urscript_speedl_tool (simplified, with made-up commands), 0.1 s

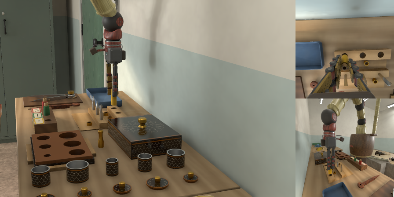R -134 352 1511, 0 100 0, 33 0 -94, 19. Camera 449, 0 25 97, 100 -1 0

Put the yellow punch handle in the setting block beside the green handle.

speedl(in_tool([-0.073, 0.038, -0.187, 0.00, 0.00, 0.00]), a=5)
rq_move(255)
